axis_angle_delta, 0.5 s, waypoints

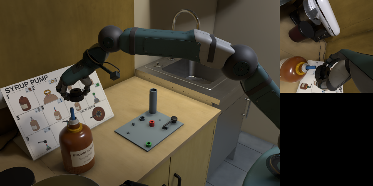R 652 399 1098, 38 -19 -91, 44 90 -1, 41, tips 15 18 124, 24 73 125, 7 74 125. Camera -4 781 1500, 61 -64 -48, -72 -69 0

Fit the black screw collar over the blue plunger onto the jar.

position: 0.4 2.2 -0.3; rotation: 0.19 -0.08 0.98 1.1; gripper: 2.6; thumb: 0.2 1.7 -0.3; index: -0.1 -0.8 -0.1; middle: 0.0 -0.8 -0.2
